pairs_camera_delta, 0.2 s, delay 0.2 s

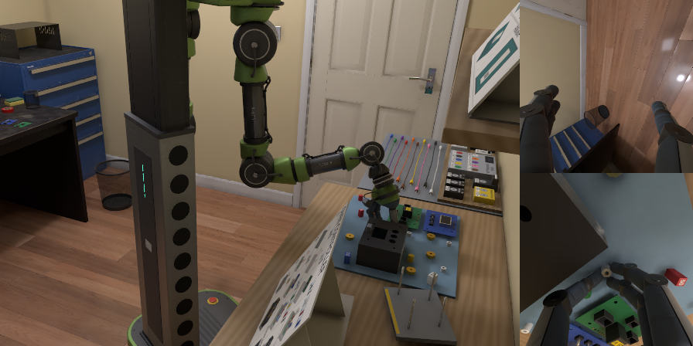R 377 165 1482, 3 86 50, -58 -40 71, 6, tips 0 -13 145, 12 14 147, -12 7 146. L -444 -99 2277, 16 41 90, -28 89 -36, 126, tips 0 75 145, 12 -74 147, -12 -74 147. Base. Camera 1620, 3 -91 -41

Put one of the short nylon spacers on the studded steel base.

R: position x=-1 y=+1 z=+1 rotation rx=+0.1 ry=+0.0 rz=+0.1 grip=-6 thumb thumb_x=+0 thumb_y=+6 thumb_z=-2 index index_x=+0 index_y=-5 index_z=-2 middle middle_x=+0 middle_y=-2 middle_z=-1 | L: position x=+0 y=+0 z=+0 rotation rx=+0.1 ry=+0.0 rz=+0.0 | base forward=+0 left=+0 turn_left=+0.0
